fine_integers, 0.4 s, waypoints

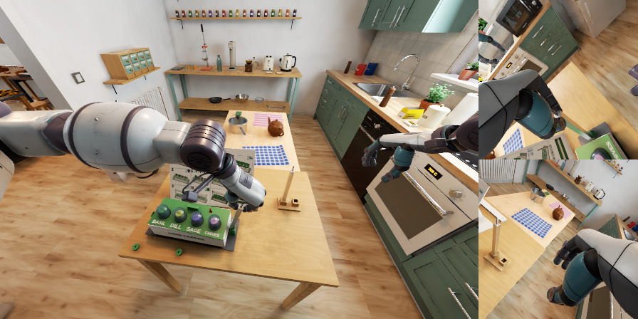R 597 -402 345, 0 0 -100, 98 19 0, 53, tips 21 21 154, 34 94 155, 9 94 155. L 439 38 283, 20 17 -96, 2 98 18, 2, tips 22 -42 153, 24 -72 154, 9 -56 78. Base. Camera 161 11 714, 75 9 -65, 12 -99 0
59743,-40238,34470,-20006,-24187,40,5262,2103,2127,15355,3385,9424,15477,900,9434,15450,43931,3845,28340,584,29298,2574,151,2201,-4208,15262,2413,-7186,15447,859,-5612,7805,0,0,0

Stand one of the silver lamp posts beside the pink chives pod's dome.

59752,-40253,34467,-20005,-24187,40,5312,2121,2058,15356,3382,9429,15474,896,9474,15447,43748,3726,27776,597,29278,2581,0,2556,-6606,14368,2806,-4862,14475,857,-5617,7800,3,3,-3
